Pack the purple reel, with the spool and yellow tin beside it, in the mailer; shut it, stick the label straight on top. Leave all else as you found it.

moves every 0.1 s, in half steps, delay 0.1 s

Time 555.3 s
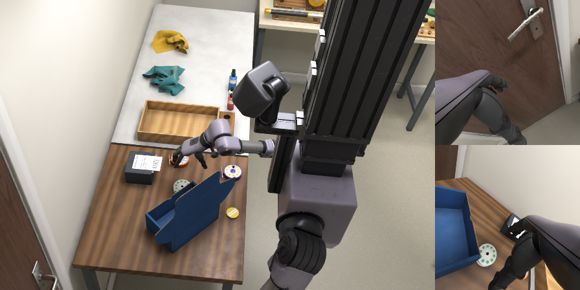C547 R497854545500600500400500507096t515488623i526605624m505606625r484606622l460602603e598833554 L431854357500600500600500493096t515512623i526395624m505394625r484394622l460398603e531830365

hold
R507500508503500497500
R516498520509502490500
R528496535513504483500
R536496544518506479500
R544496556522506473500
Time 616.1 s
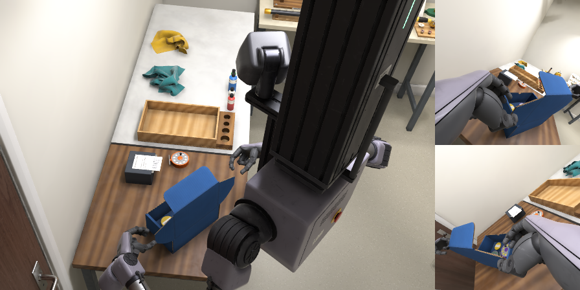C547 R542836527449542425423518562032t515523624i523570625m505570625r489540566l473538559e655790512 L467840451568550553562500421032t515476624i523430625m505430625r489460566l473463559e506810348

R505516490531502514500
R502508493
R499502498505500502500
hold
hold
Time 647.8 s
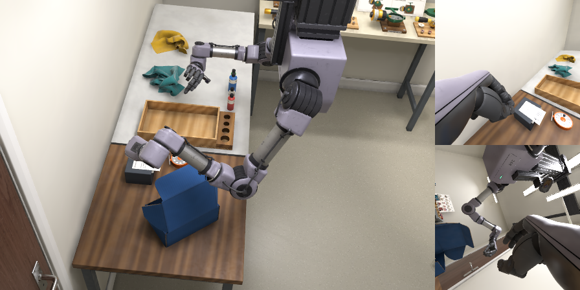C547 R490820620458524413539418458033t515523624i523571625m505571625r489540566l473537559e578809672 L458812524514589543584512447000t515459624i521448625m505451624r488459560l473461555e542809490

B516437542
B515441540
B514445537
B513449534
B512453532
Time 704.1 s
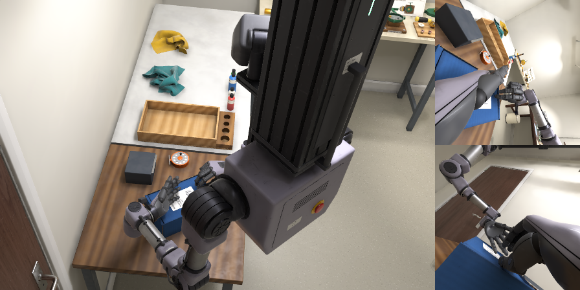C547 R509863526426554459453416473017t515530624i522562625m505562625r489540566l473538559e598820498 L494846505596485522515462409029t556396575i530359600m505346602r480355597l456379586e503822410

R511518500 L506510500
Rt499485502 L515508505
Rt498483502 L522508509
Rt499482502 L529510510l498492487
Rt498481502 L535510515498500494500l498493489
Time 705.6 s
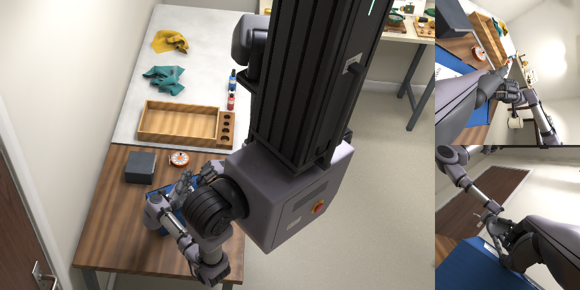C547 R510863527427555459453416472014t516533624i522562625m505562625r489540566l473538559e598820500 L509845514596489526520462410029t556396575i530359600m505346602r480355597l455375581e519822417

Ll500499497
R507512495 L509510495l500499497
R510496498 L502504495494506489500l500500497
R518474502498502501500t498479501 L498496494494508489500l500500498
R529452509498504501500 L502492499l500500496
R535440513t499492500 L508490504l500499497
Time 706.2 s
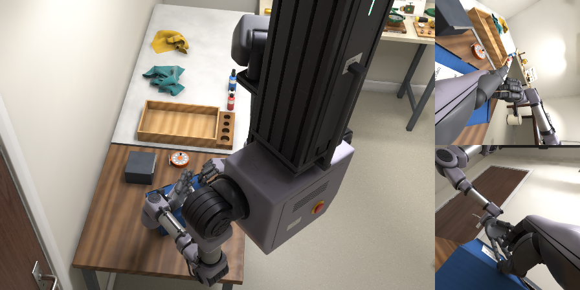C547 R512860527427555460452416473030t514517625i522562625m505562625r489540566l473538559e601820499 L509845513596487523516460410029t556396575i530359600m505346602r480355597l455375580e517822418

R542438516t500507500 L511496507l500502504
R550440515t501516500 L511504507l501503506
R554444514t501517499 L508510504l501503506
R554446514 L503512503
R554448514t501506499 L500512500
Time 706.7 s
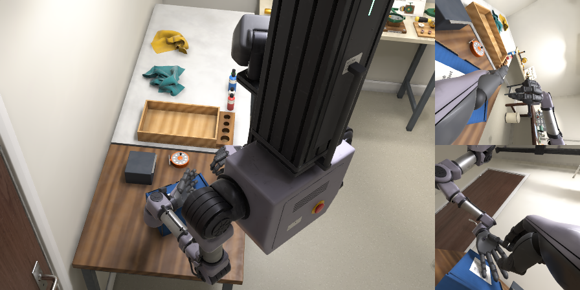C547 R524844531426555460452416473019t515528625i522562625m505562625r489540566l473538559e617818500 L511845514596485523515458410029t556396575i530359600m505346602r480355597l456378584e519822419

R552448515 L500512500
R548454514t500501500
R540462511 Ll500499499
R524478506
hold
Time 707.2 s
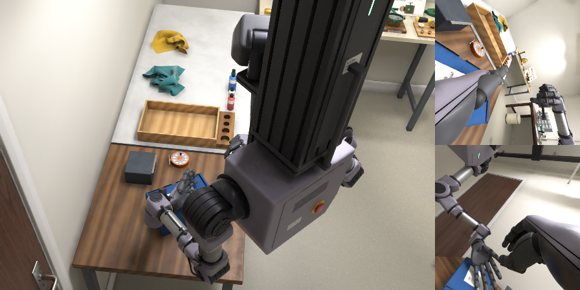C547 R536832535426555460452416474016t515532624i522562625m505562625r489540566l473538559e635809507 L510846515596486523516460410029t556396575i530358599m505346602r480355597l456380588e518822420

L501506497l499497497
hold
R502502499 Ll499496495
Ll499497496
Rt500496500i500505500m500504500 L498494494l499496495
R500500500t500492500i501508500m500508500 L490474491l499495495
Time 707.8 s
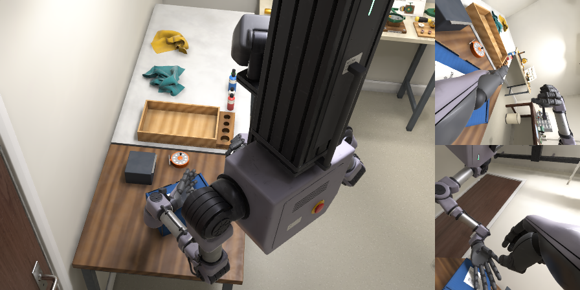C547 R536832535426554460453416474016t515531624i522562625m505562625r489540566l473538559e636808507 L511846515596486523515460410029t556396575i530358599m505346602r480355597l456380588e518822420

Rt500489500i501510500m500511500 L473452484l499496495
Rt500489500i501511500m500511500 L453440477l500501501
Rt500489500i501511500m500511500 L436444466
Rt500489500i501511500m500511500 L419454455l500502503
Rt500489500i501511500m500511500 L407464451
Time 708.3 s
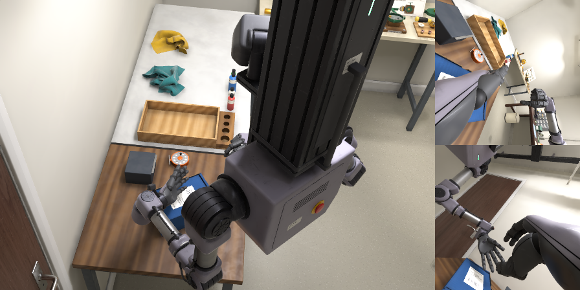C547 R536832535426554460453416474048t515516624i523578625m505578625r489540566l473538559e636808507 L500834508596485523515458410029t556396575i530358599m505346602r480355597l456377584e512823414

Rt500489500i501511500m500511500 L405468450l500501501
Rt500489500i501510500m500511500 L410470452l500499499
Rt500488500i501510500m500510500 L414472453i500498497l500499499
Rt500488500i501509501m500510500 L423474460l500501500
Rt500489499i501510500m500511500 L437478468l500500499
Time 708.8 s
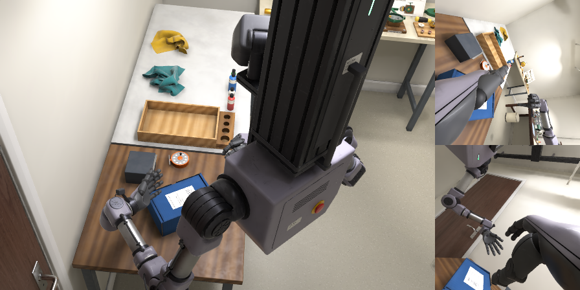C547 R536832535426554460453416474083t515498624i525596625m505596625r489540566l473538559e636808507 L476826496596485523515458410029t556396575i530358599m505346602r480355597l455377584e487819399

Rt500492498i501507499m500509500 L458486479l500501500
Ri500504499 L481496490
Ll500500501
hold
hold
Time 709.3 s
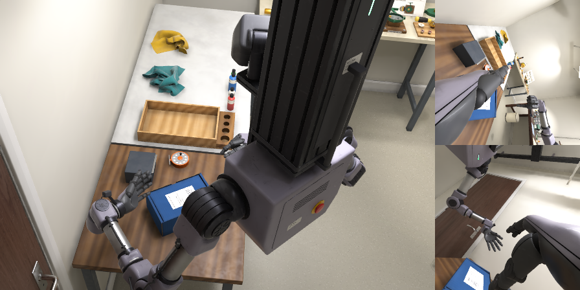C547 R536832535426554460453416474096t515488623i526605624m505606625r489540566l473538559e636808507 L469823492596485523515459410029t556396575i530359600m505346602r480355597l456377585e478815394

hold
hold
hold
hold
hold
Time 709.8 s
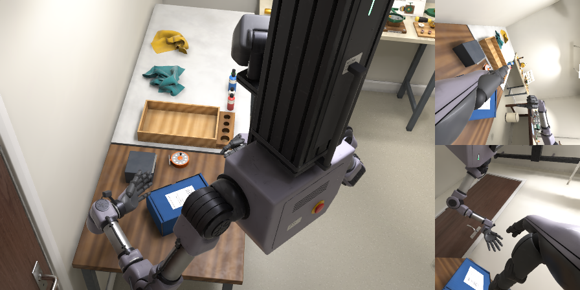C547 R536832535426554460453416474096t515488623i526605624m505606625r489540566l473538559e636808507 L469823492596485523515459410029t556396575i530359600m505346602r480355597l456378585e478815394

hold
hold
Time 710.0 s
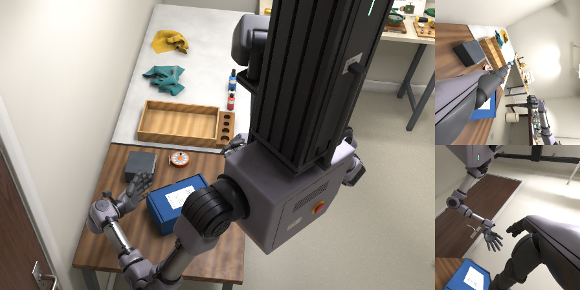C547 R536832535426554460453416474096t515488623i526605624m505606625r489540566l473538559e636808507 L469823492596485523515459410029t556396575i530359600m505346602r480355597l456378585e478815394

hold
hold
hold
hold
hold
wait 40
done
